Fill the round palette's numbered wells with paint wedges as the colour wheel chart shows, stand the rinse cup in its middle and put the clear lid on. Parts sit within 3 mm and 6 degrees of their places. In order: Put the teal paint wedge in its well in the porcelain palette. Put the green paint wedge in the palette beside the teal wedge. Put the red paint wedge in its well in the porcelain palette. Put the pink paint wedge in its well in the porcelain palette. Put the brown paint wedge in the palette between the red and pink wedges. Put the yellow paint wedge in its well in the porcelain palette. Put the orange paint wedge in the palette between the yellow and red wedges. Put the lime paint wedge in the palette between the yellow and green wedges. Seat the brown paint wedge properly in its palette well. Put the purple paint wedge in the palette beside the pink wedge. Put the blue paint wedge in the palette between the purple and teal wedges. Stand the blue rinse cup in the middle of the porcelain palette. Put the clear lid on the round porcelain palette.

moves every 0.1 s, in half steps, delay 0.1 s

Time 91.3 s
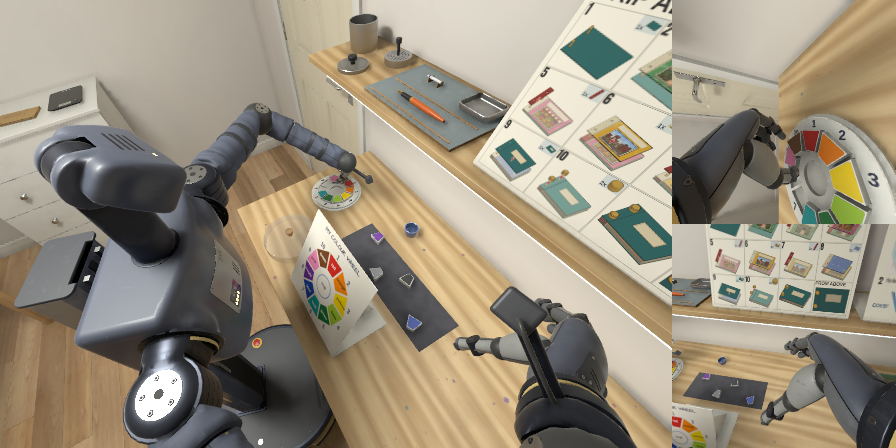C551 R544598286481582554594500534096t515488623i521606624m504606625r487607622l472604602e492620216 L487714487457587523452499412031t514485624i515422625m506456574r490459565l478460559e428627461

Ll501501501
hold
L500500500500500500500
hold
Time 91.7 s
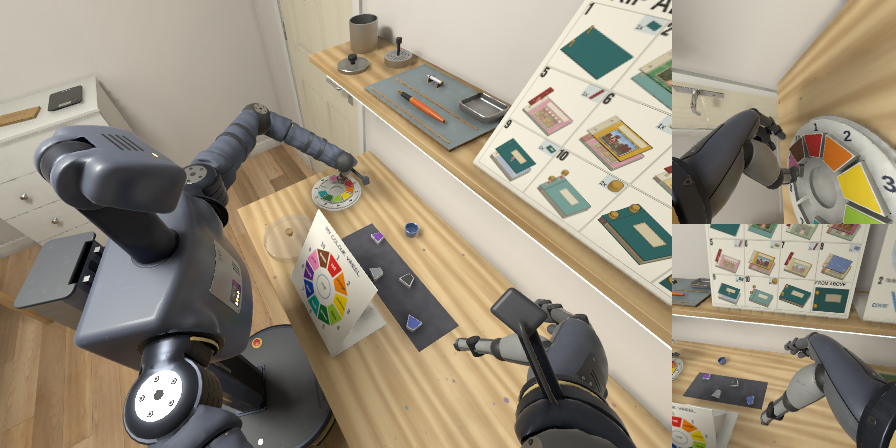C551 R544598286481582554594500534096t515488623i521606624m504606625r487607622l472604602e492620216 L488715490458587527446500416031t514485624i515422625m506456574r490460566l479461560e427627462

L500502500t500496500i500505500
L498516501t500492500i500508500
L497530503t501495500i501505500r500500499l500500499
L497528503i500503500r499500500l500499500
L500516503t500497500i500505500r499500500
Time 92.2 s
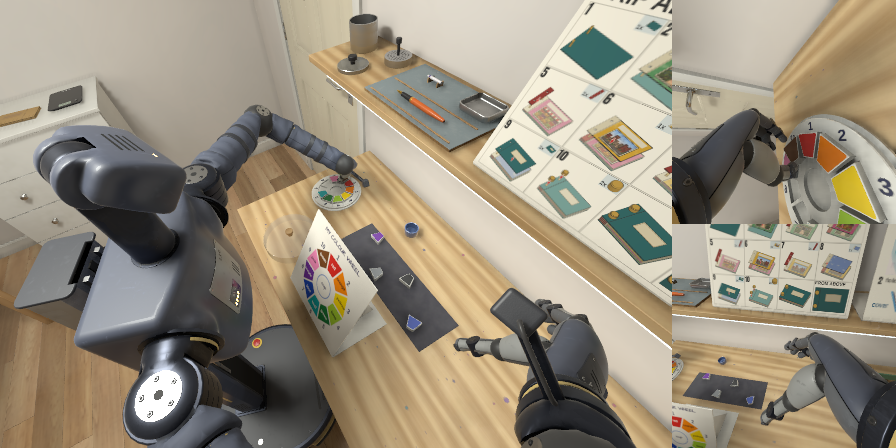C551 R544598286481582554594500534096t515488623i521606624m504606625r487607622l472604602e492620216 L487720490458587527446500416022t515479624i515428626m506456574r490460566l479461559e429629461

L500508500r500500501
Lt500499500i500502500
Lt501495499i501505498m500500499r500500499l500500499
L500500500t501490498i501511497m500500497r500500497l500500497
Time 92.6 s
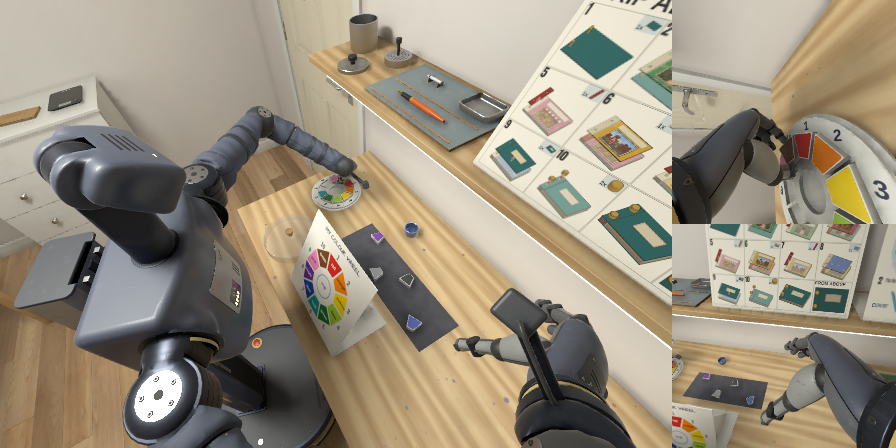C551 R544598286481582554594500534096t515488623i521606624m504606625r487607622l472604602e492620216 L487721490458587527446500416020t515478624i515431625m506456574r490460566l479460560e429630461

L500494500t501488498i501512497l501500497
L500486500t501487497i501512497m500500497r500500497
L500482500500496500500m500500497r500500497l501499498
L500482497500492500500m500500497r500500497l500500498
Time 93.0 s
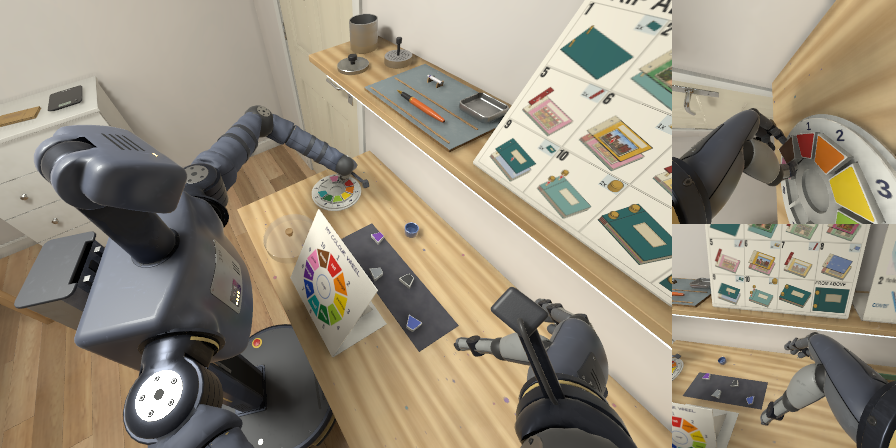C551 R544598286481582554594500534096t515488623i521606624m504606625r487607622l472604602e492620216 L487719490458587527446500416018t515477624i515432625m507456570r490460563l479460557e429629461

L502486499m500500497r500500497l500500498
Lm500500497r500500497l500500498
L500498500501498502500
Lm500500497r500499497l500499498
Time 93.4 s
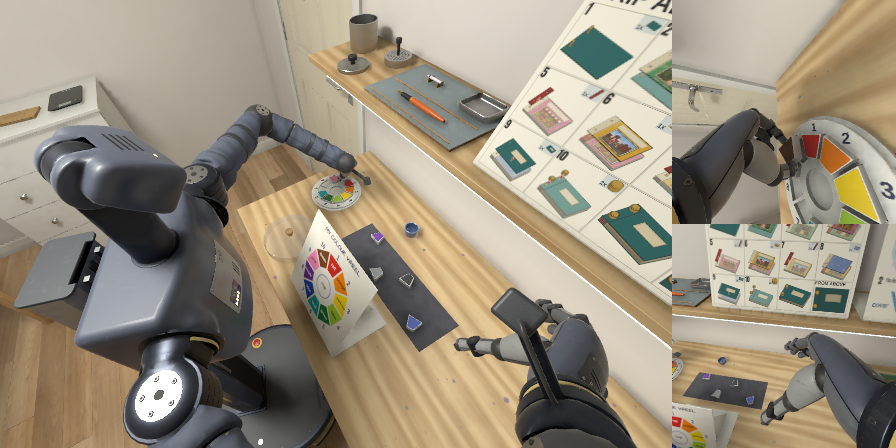C551 R544598286481582554594500534096t515488623i521606624m504606625r487607622l472604602e492620216 L488717490457587525449500414018t515477624i515432625m507456566r490460559l479460554e429628461

L500500500500500500500
hold
L498500501500500494500m500499499r500499499l500499498
L496504501504502473500
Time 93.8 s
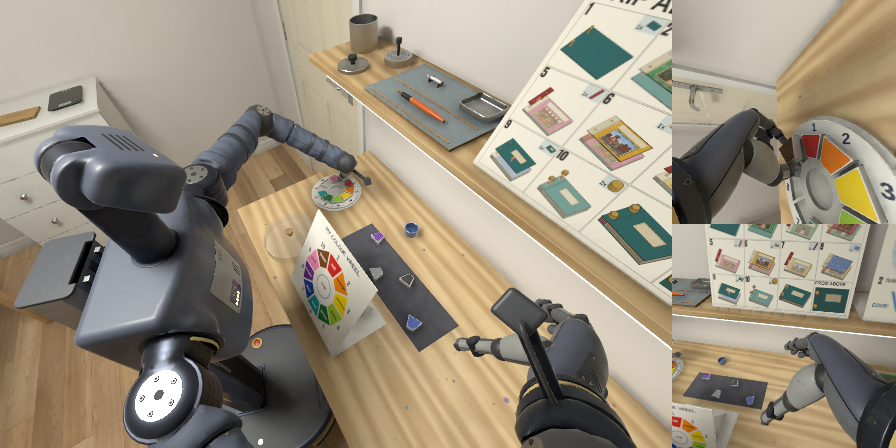C551 R544598286481582554594500534096t515488623i521606624m504606625r487607622l472604602e492620216 L488717490458587525450501414018t515477624i515432625m507456563r490459557l478459552e428628461

L491510502508504454500
L492514499512504461500r499498499
L495512497510502481500
L498508491505502493500
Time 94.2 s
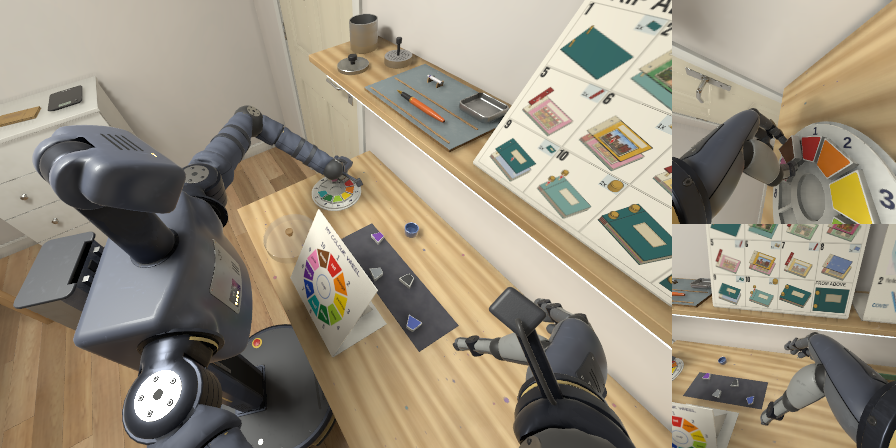C551 R543597286481582554594500534096t515488623i521606624m504606625r487607622l472604602e492620216 L487719490480593532450519415019t515477624i515432625m507455563r490458556l478458551e420629463

L497504490
L497502497493500504500
L500504503485500510500
L504506507479500513500
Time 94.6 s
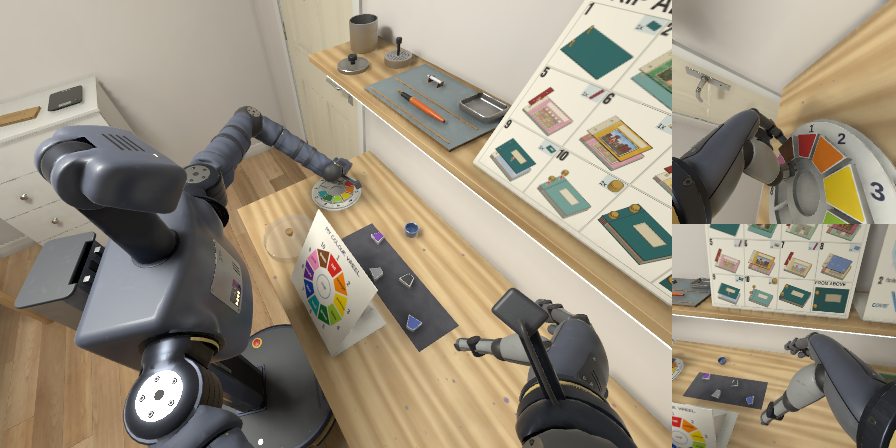C551 R544598286481582554594500534096t515488623i521606624m504606625r487607622l472604602e492620216 L487720489479594528449514415018t515476624i515432625m507455563r489457556l478458550e420629463

L505506506481500511500
L503502503488500508500
hold
hold
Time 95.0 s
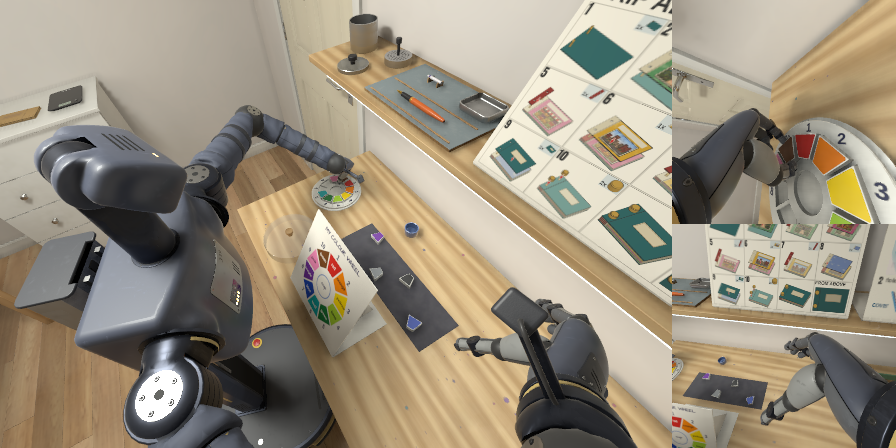C551 R544598286481582554594500534096t515488623i521606624m504606625r487607622l472604602e492620216 L487721490473594519449503414018t515477624i515432625m507455563r489457556l478458550e421629463

hold
L500498500t501491498i502510498
Lt500497500i500503500e503492500
Lt500501500i500499500
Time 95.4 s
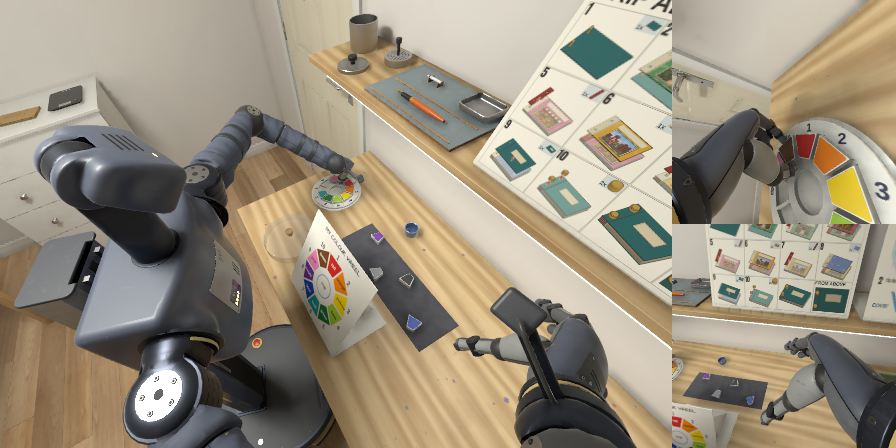C551 R544598286481582554594500534096t515488623i521606624m504606625r487607622l472604602e492620216 L487721490474594519449503414019t515477624i515431625m507455563r489457556l478458550e421629463

Lt500502500i500498500
L500498500t500503500i500497500
L500496500t500504500i500496500
L500490500t500505500i500493500m500501505r500502504l501502504
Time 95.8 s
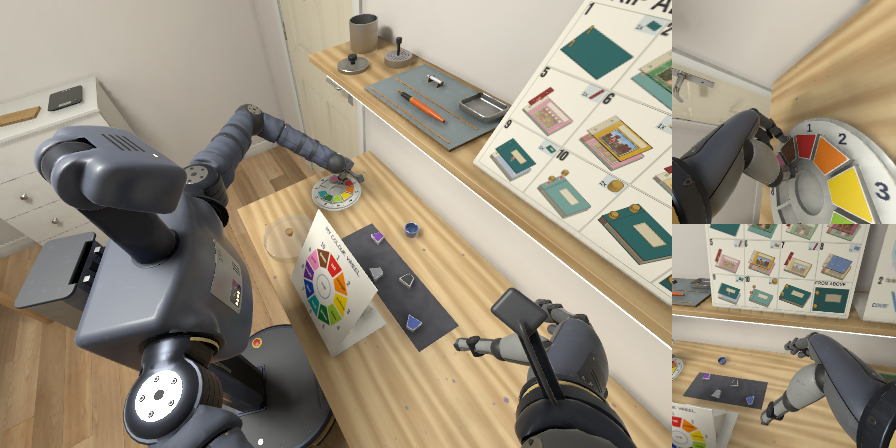C551 R544598286481582554594500534096t515488623i521606624m504606625r487607622l472604602e492620216 L487721490474594519449503414023t514480624i515428625m507455563r489457556l478458550e421628463

L500484497m500500506r500501504l500501503
L505472488500502500500m500500506r500502507l501502505
L511462472501504502500m500500505l500501503
L520466446503508503500m500501505r500500503
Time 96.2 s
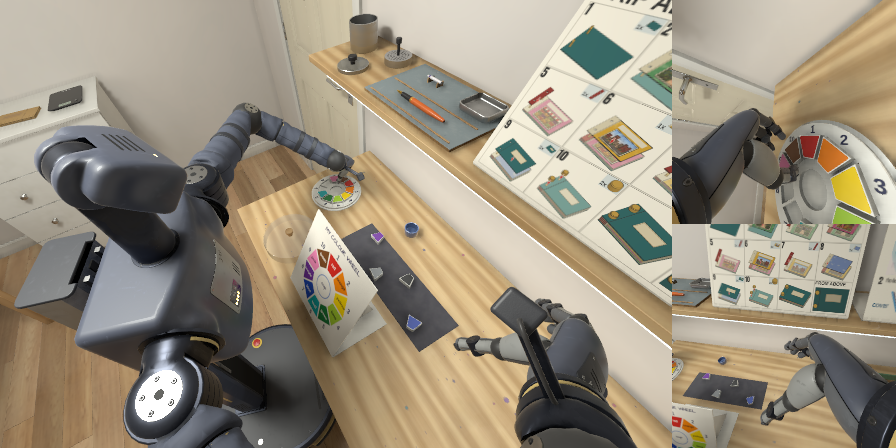C551 R544598286481582554594500534096t515488623i521606624m504606625r487607622l472604602e492620216 L488715487474594520448503415030t514484624i515422625m507456570r490460563l478460556e419627463

L532474420502514506500r500500502l500500502
L542486398502518506500r500500502
L546496384504520507500l501500502e568500484
L545502380504520507500r500500502e578502478
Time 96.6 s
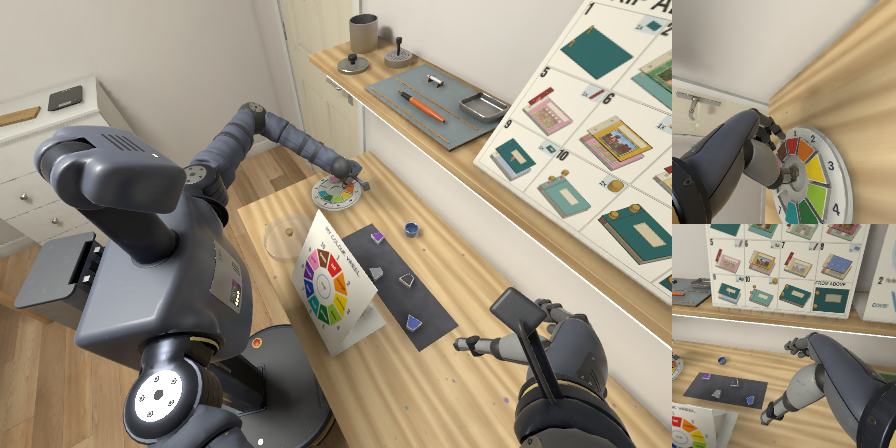C551 R544598286481582554594500534096t515488623i521606624m504606625r487607622l472604602e492620216 L495711470473593525439503421030t514484624i515422625m507456574r490460565l478461558e425627462

L546500382504520507500l501500501e582502472
L545502380504520507500l500500501e585510464
L548502380504520507500e587512457
L546506379504520507500e589514447
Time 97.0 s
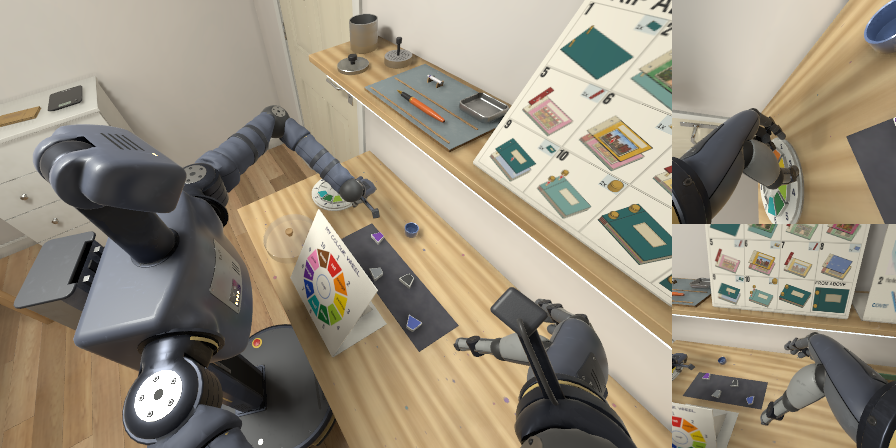C551 R544598286481582554594500534096t515488623i521606624m504606625r487607622l472604602e492620216 L506712445472591532427502431030t514484624i515422625m507456574r490460566l478461559e442628456

L545512383505520506500e590514439
L540520392505520506500
L535524409504516505500
L526520435503512503500
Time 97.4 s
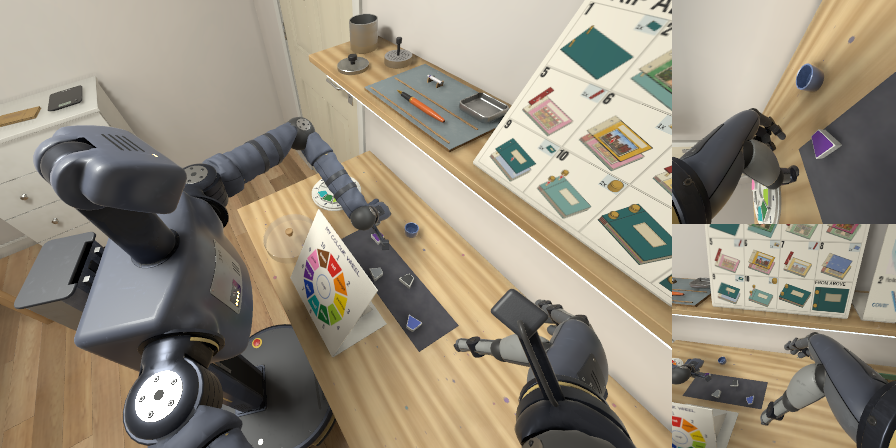C551 R544598286481582554594500534096t515488623i521606624m504606625r487607622l472604602e492620216 L516715419473588540417500444030t514484624i515422625m507456574r490460566l478461559e464633441

L514516461
L506508482500504500500
hold
hold
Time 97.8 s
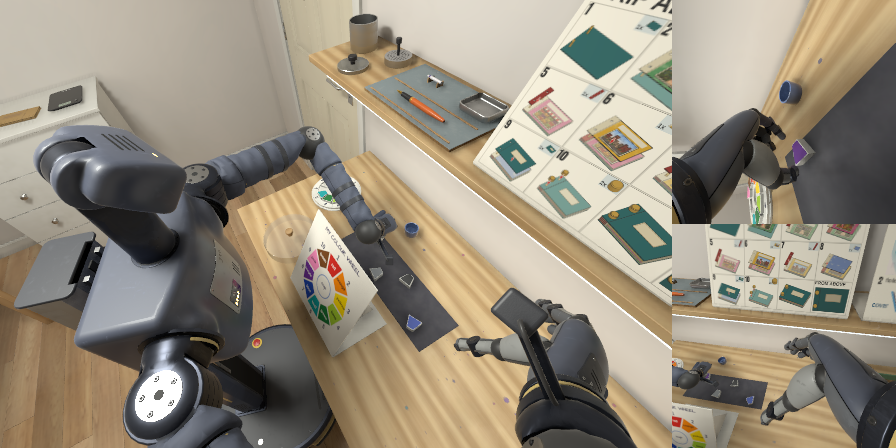C551 R544598286481582554594500534096t515488623i521606624m504606625r487607622l472604602e492620216 L518717413474587541415500447030t514484624i515422625m507456574r490460566l478461559e468635437

hold
L500514503t500492500i500508500
L498528504t501498500i501503500e503508495
L497528503t501493499i501507499m500500499r500500498l501500499
L501516502t500497500i500505500m500500501r501500500l501500500
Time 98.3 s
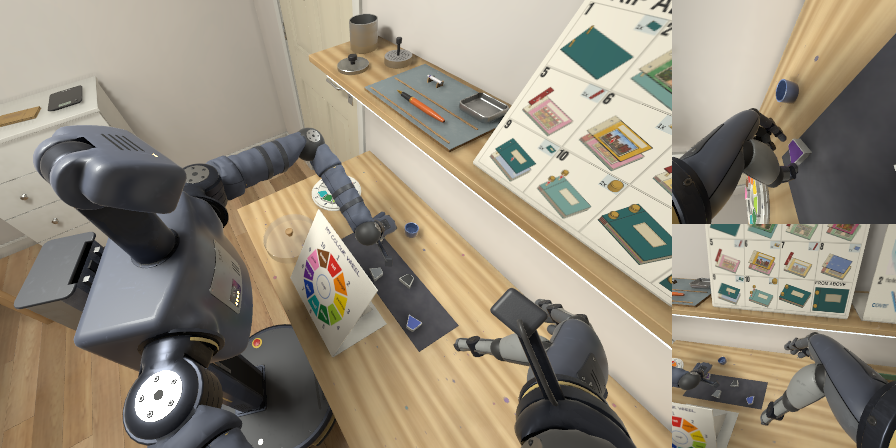C551 R544598286481582554594500534096t515488623i521606624m504606625r487607622l472604602e492620216 L518721414474587541415500447024t515480624i515427625m507456574r490460566l478461559e468636436

L500508500i500504500
Lt500502501i500499501r500500501
Lt501497499i501503499m499500499r499500499
L498498501t501492498i501509498m500500497r500500497l500500498
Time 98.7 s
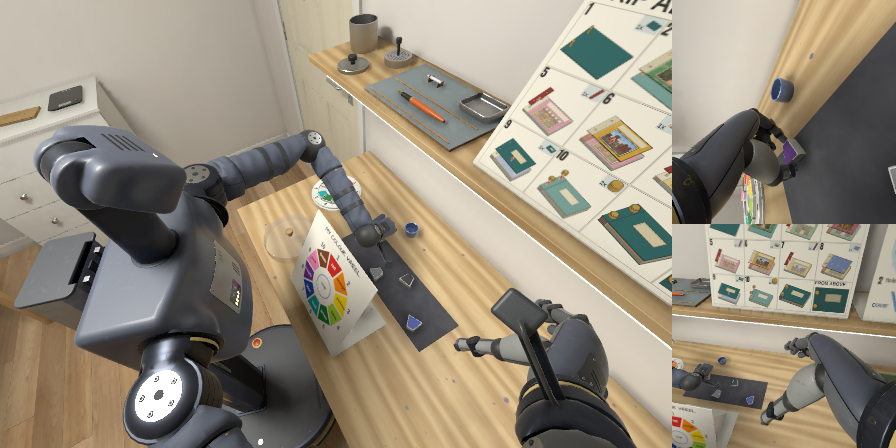C551 R544598286481582554594500534096t515488623i521606624m504606625r487607622l472604602e492620216 L518723414474587541415500447020t515478624i516429625m506456574r490460566l479461559e469637436

L498488501t501487498i501514497r500500497
L500474503m500500497r500500497l501500497
L499458514500506500500m500500497r500500497
L496446532500514497500t501488497m500500497r500500497l501500498
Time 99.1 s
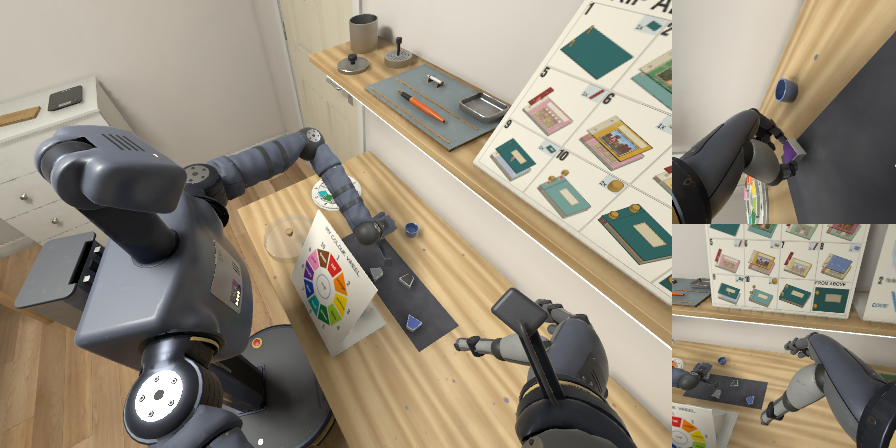C551 R544598286481582554594500534096t515488623i521606624m504606625r487607622l472604602e492620216 L518718415475587542414500448018t515477624i515432625m506456570r490460562l479461556e467634438

L492450565502524493500i502511497m500500497r500500497l500500498
L490460596501532492500m500500497r500500497l500500498e413458574
L484474619499540490500e378460586
L476488629497546490500m500500497r500499497l500499498e347480583
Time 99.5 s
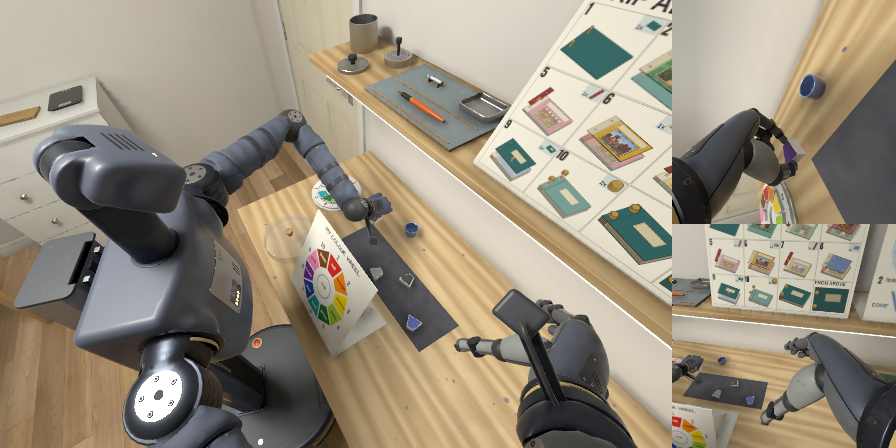C551 R544598286481582554594500534096t515488623i521606624m504606625r487607622l472604602e492620216 L517709434490588546405506469018t515476624i516432625m507456567r490460559l479460554e448625454

L463498623502556490500e332502568
L453498611508568491500e330496548
L437504596512576490500m500499498r499499499l500499499e333496527
L425508585515580490500
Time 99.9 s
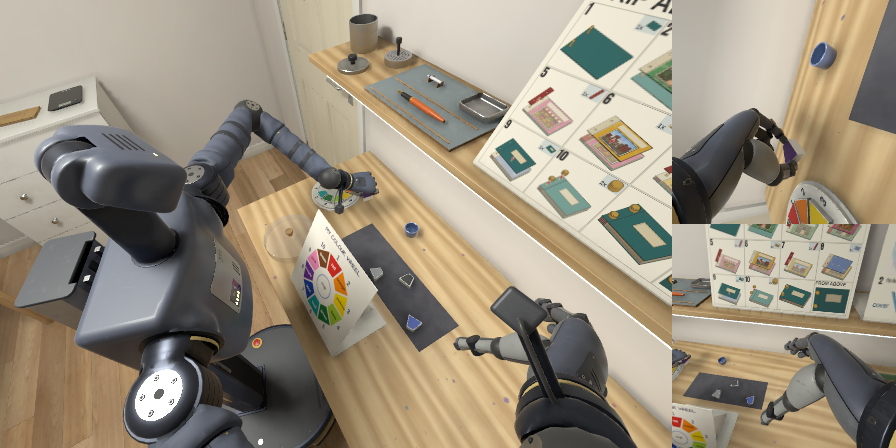C551 R544598286481582554594500534096t515488623i521606624m504606625r487607622l472604602e492620216 L509708456514586548401512509018t515476624i516432625m507456564r490459557l479459552e422625463

L413512580512576495500
L407510579508566501500r500498499
L403510580502550509500e419504485
L401512582497536515500
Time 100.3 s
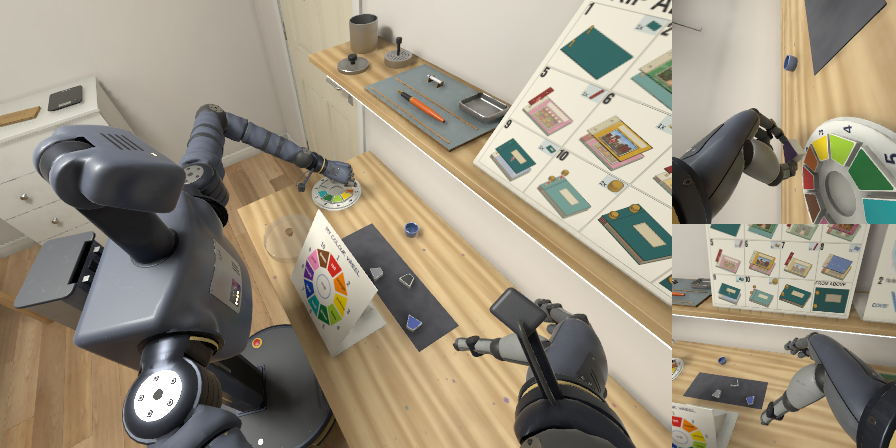C551 R544598286481582554594500534096t515488623i521606624m504606625r487607622l472604602e492620216 L492710472540582541419511558018t515476624i516432625m507455563r490457556l478459551e393625462

L406518575498526520500
L419520562501520517500
L441520545502516511500
L464516526501510507500
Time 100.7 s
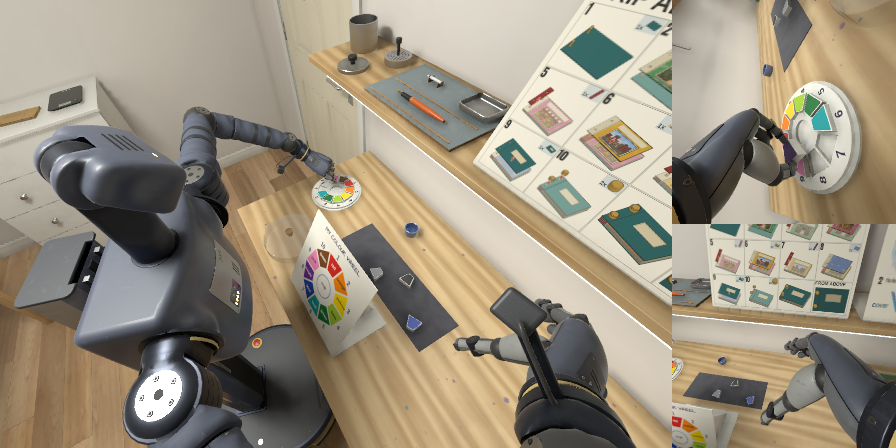C551 R544598286481582554594500534096t515488623i521606624m504606625r487607622l472604602e492620216 L471714487537587533432502573018t515476624i516432625m507455563r490457556l478459551e383625460

L485514510501506504500
L495514504
hold
hold
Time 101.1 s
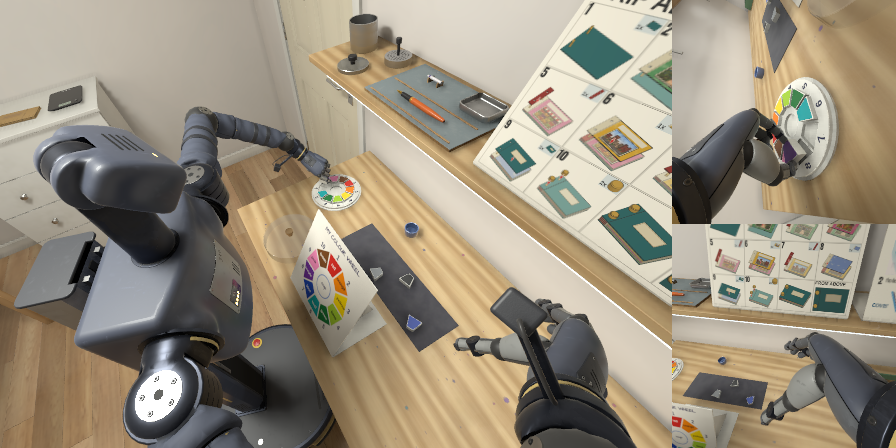C551 R544598286481582554594500534096t515488623i521606624m504606625r487607622l472604602e492620216 L469717488537587532434500575018t515476624i516432625m507455563r490457556l478459551e385625460

hold
hold
L502508499511498509500
L506514498520498517500
L507516496519500516500
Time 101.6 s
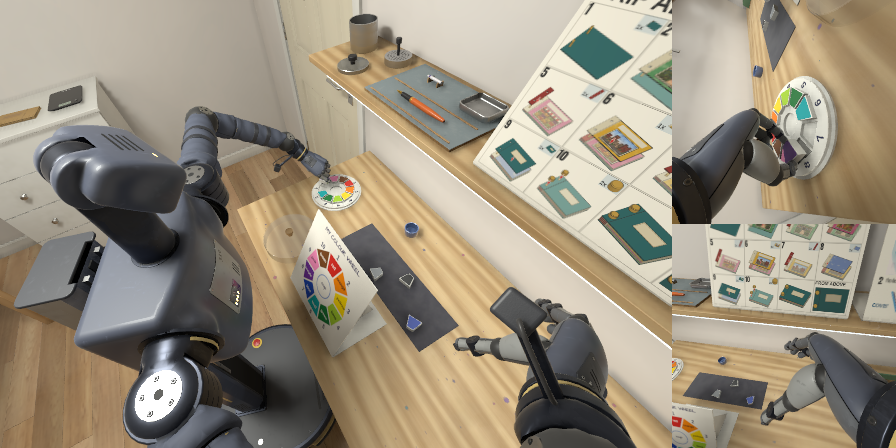C551 R544598286481582554594500534096t515488623i521606624m504606625r487607622l472604602e492620216 L469718488532587537433494574018t515476624i516432625m507455563r490457556l478459551e386624461

L505512496513502510500
L505508493507500505500
L506504492500500500500
L503502497492500494500
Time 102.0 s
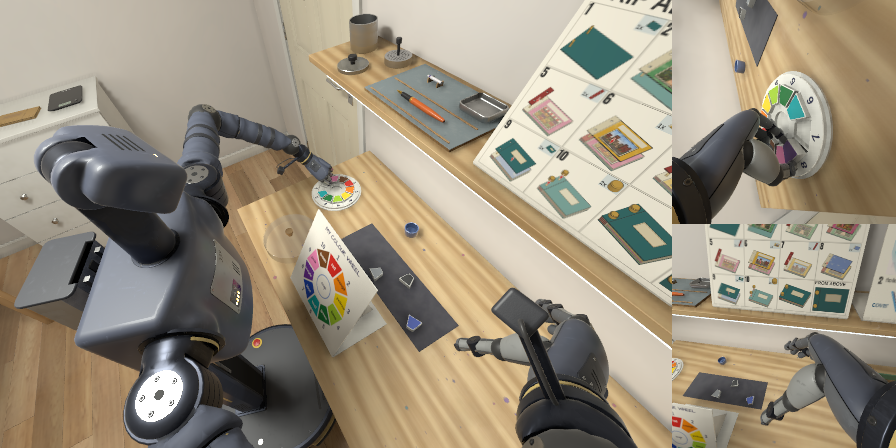C551 R544598286481582554594500534096t515488623i521606624m504606625r487607622l472604602e492620216 L470720487527586543434483573018t515477624i516432625m507455563r490457556l478459551e388624461

L498502501487500488500
L495504504484500485500
L497504505484500485500e512502505
L498502504489500491500
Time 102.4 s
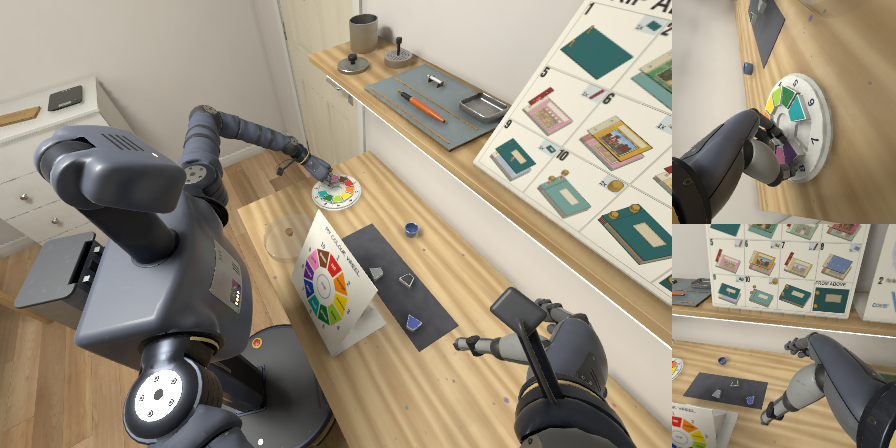C551 R544598286481582554594500534096t515488623i521606624m504606625r487607622l472604602e492620216 L470721487534587535433496574019t515477624i516432625m507455563r490457556l478459551e389625462

hold
hold
hold
Lt500493499i500505499
L501498502t500501500i500501500
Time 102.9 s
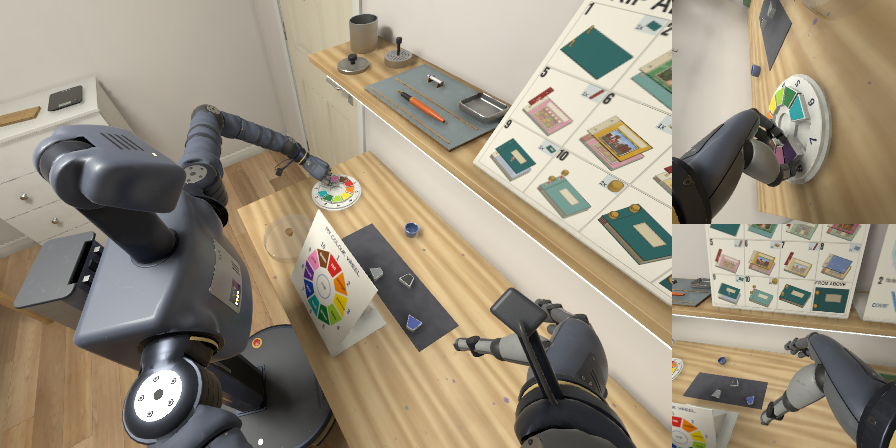C551 R544598286481582554594500534096t515488623i521606624m504606625r487607622l472604602e492620216 L470721488537587532433501574019t515477624i516432625m507455563r490457556l478459551e389625462

Lt500502500i500499500
Lt500503500i500497500
L500500500t500503500i500496500
L500496500t500505500i500493500m500501503r500501502l500501502
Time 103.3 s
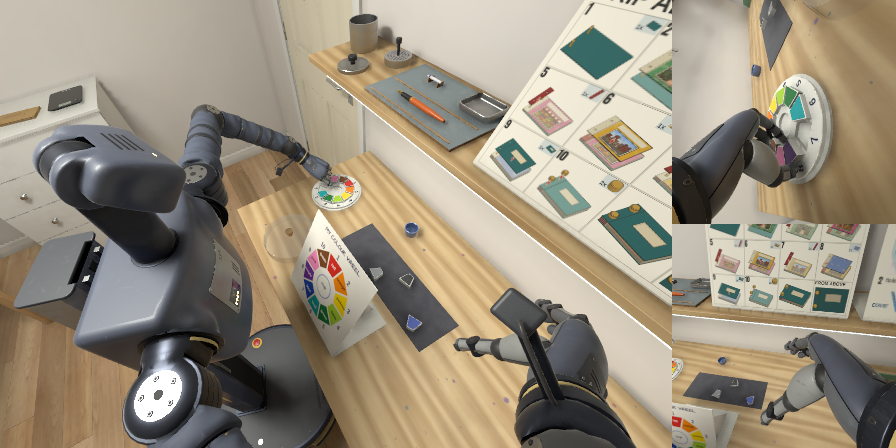C551 R544598286481582554594500534096t515488623i521606624m504606625r487607622l472604602e492620216 L470721488537587532433500574022t515480624i516430625m507455563r490457556l478459551e389625462

L499490498i500494500m500501506r500500504l500501504
L500484497m500500506r500501504l500501503
L507472489497502500500i500498500m500500506r500503504l501501505
L516462476494506500500m500500505r500503504
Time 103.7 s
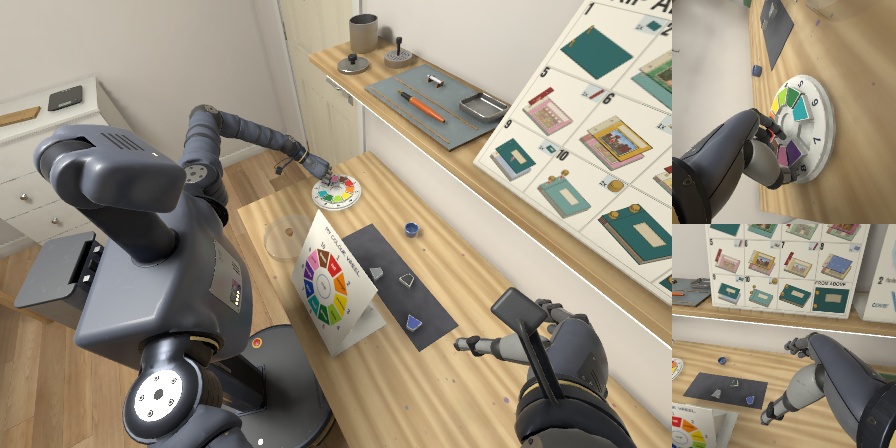C551 R544598286481582554594500534096t515488623i521606624m504606625r487607622l472604602e492620216 L470719488537587532433500574030t515484624i516423625m507456568r490457560l478460554e388624461

L528464453491510502500m500500504r500501505l501501504
L541474431488516505500l500500502
L551488409487520506500i499499500r500500502l500500501
L555498398485522507500r500500501
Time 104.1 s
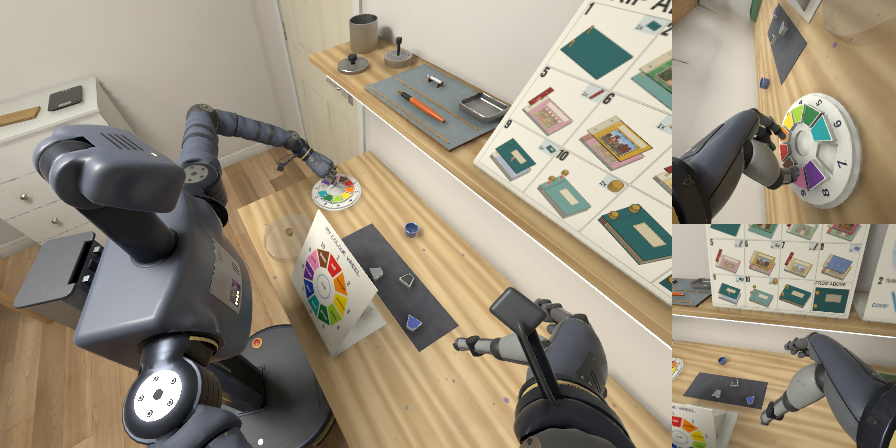C551 R544597286481582554594500534096t515488623i521606624m504606625r487607622l472604602e492620216 L478712475538590523440505580030t515485624i516422625m507456574r490460565l479461559e389624462

L557500391485524510500
L555500389485526510500
L555500389487526509500
L560500391488526508500
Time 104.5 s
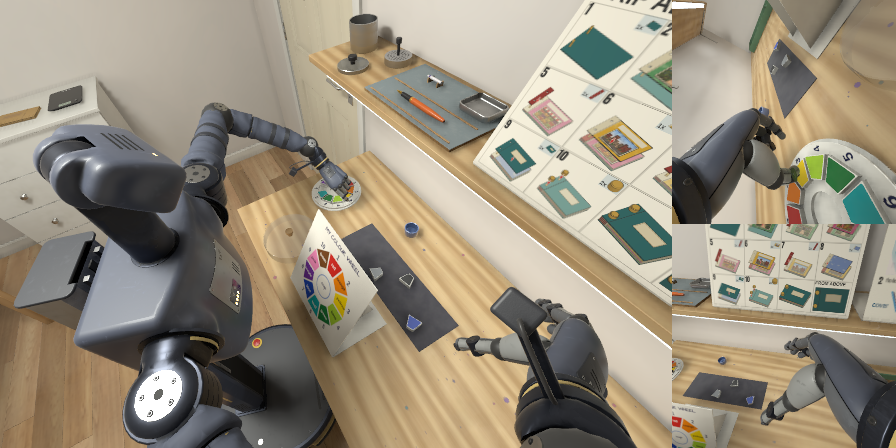C551 R544598286481582554594500534096t515488623i521606624m504606625r487607622l472604602e492620216 L490712451534594506455510589031t515485624i515422625m507456574r490460566l479461559e402626464

L564500393488528505500
L568498397486528502500
L570498398484526500500
L570498398484526500500e602518478
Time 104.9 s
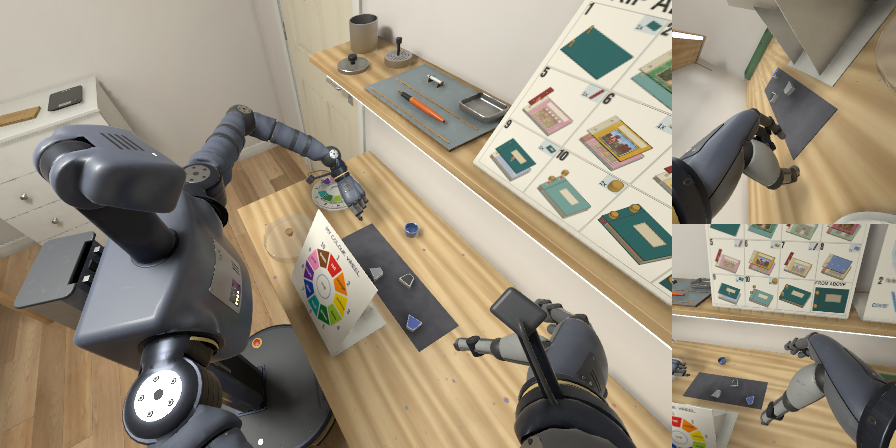C551 R544598286481582554594500534096t515488623i521606624m504606625r487607622l472604602e492620216 L502712431531595493471517594031t515485624i515422625m507456574r490460566l479461559e417629463

L571496395487528500500
L569494393490530498500
L561496387494532500500
L554498385497532500500
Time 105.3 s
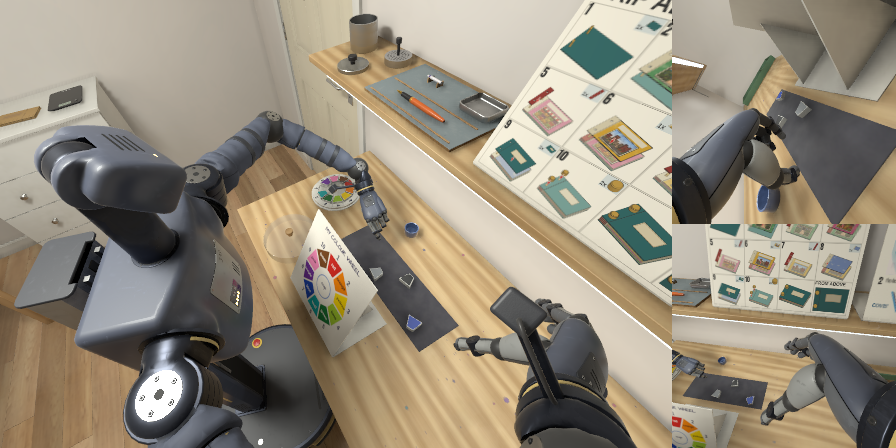C551 R544598286481582554594500534096t515488623i521606624m504606625r487607622l472604602e492620216 L517712408527593477492526596031t515485624i515422625m507456574r490460566l479461559e439633457

L546498379503534500500
L538500372510536502500
L530498366516538500500
L525500363519540497500
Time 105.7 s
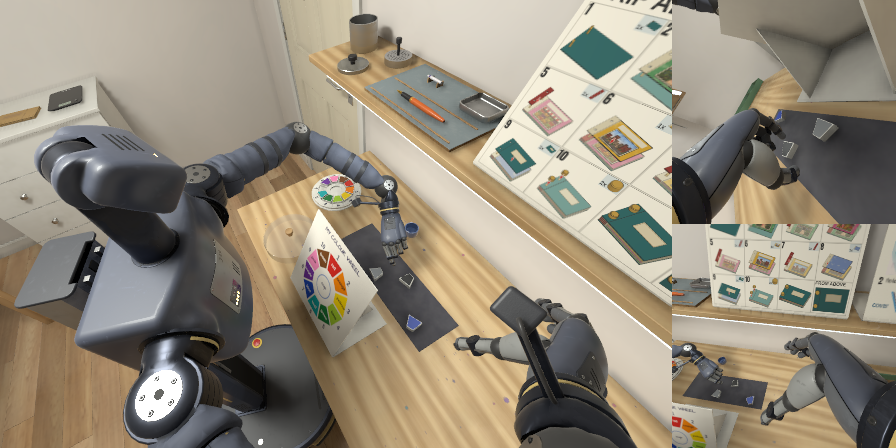C551 R544598286481582554594500534096t515488623i521606624m504606625r487607622l472604602e492620216 L528712382520594473516524596031t515485624i515422625m507456574r490460566l479461559e461636443

L521506361522540495500
L518512361523540493500e581486370
L517518372519536492500
L516520392515530493500
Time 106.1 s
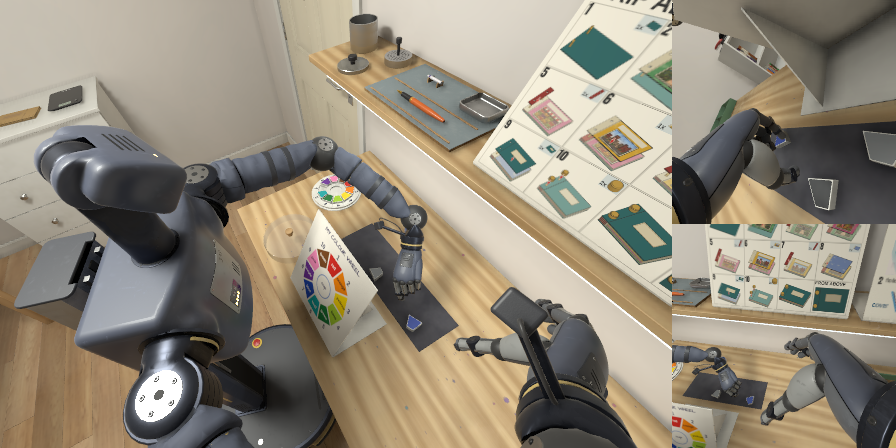C551 R544598286481582554594500534096t515488623i521606624m504606625r487607622l472604602e492620216 L534713349515597484548507587031t515485624i515422625m507456574r490460566l479461559e484634412

L510522426509522495500
L506514455505514496500
L503508482
hold
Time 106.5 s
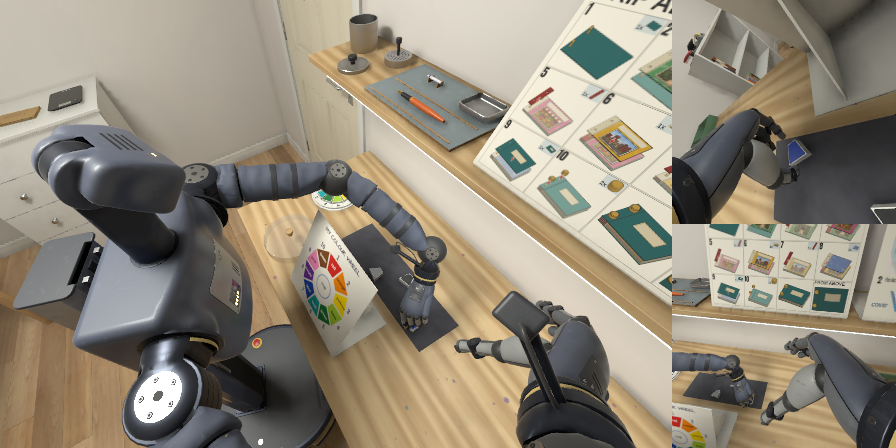C551 R544598285481582554594500534096t515488623i521606624m504606625r487607622l472604602e492620216 L536717335516598487560501580031t515485624i515422625m507456574r490460566l479461559e488637399

hold
hold
L498514501t500496500i500504500
L500528503500502500500t500489500i500511500
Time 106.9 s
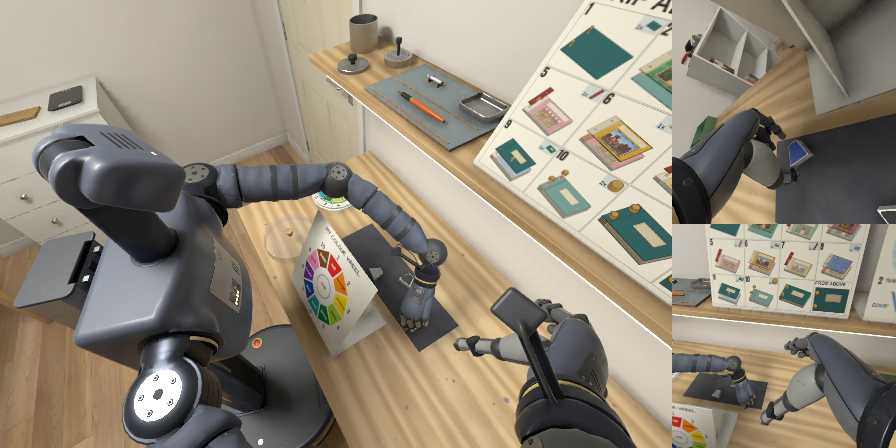C551 R544598286481582554594500534096t515488623i521606624m504606625r487607622l472604602e492620216 L536718334516598487560500580031t515485624i515422625m507456574r490460566l479461559e488637398

L500528503t500496500i501504500
L498516501i500501500
L500508500t500498500i500499500
L500504500i500499500
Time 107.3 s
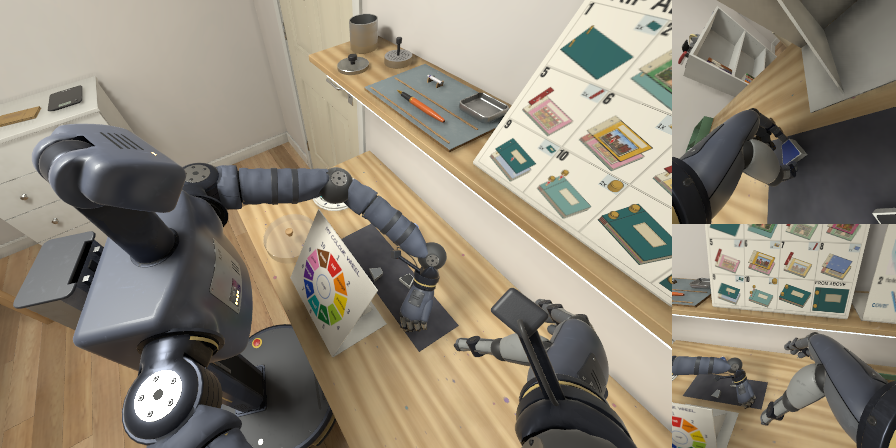C551 R544598286481582554594500534096t515488623i521606624m504606625r487607622l472604602e492620216 L536722335516598487561500579022t515479624i515427625m507456574r490460566l479461559e487640397

hold
L498496501t500499500i500501500
L498486501t500495499i500507499m500500499r500500499l500500499
L500474503t500490498i501512498m500500497r500500497l501500497
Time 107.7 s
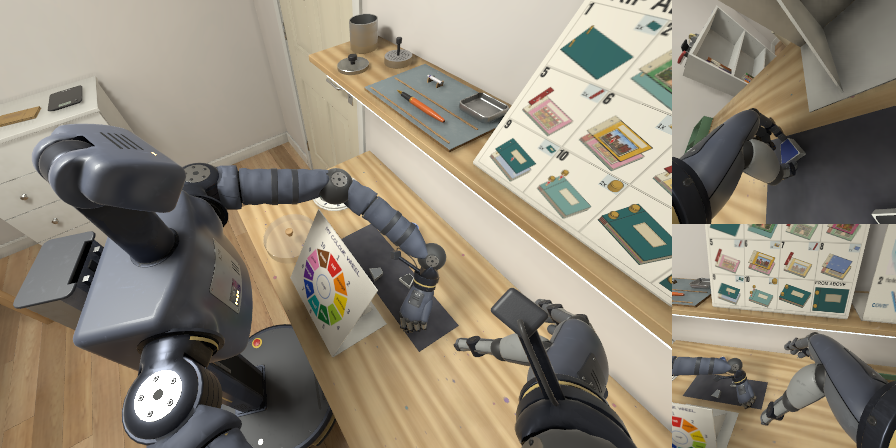C551 R544598286481582554594500534096t515488623i521606624m504606625r487607622l472604602e492620216 L536722335516598487561500579020t515476624i515427625m507456574r490460566l479461559e487640397

L499456511500494500500t500489498i501512498
L496442527498488501500t500491498i501509498m500500497r500500497l501499497
L493438553495478504500t501493499i501506499m500500497r500500497l501500498
L491452557495476504500t500508502i499493502m500501503r500500502l500500502
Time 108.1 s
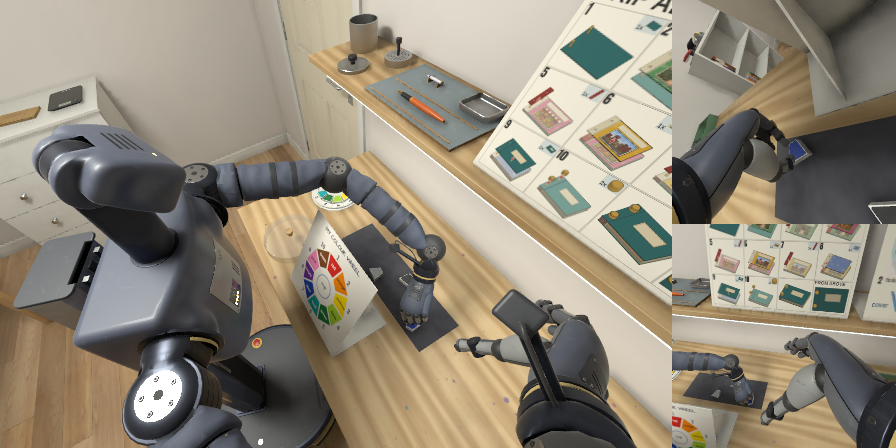C551 R544598285481582554594500534096t515488623i521606624m504606625r487607622l472604602e492620216 L535712339517598488556501583001t516464622i516440623m507456570r490460562l479460556e486632408

L495478534r500499504l500500502
L497496508t499509502m499500505l500500502
Lr500500502l500500502
hold
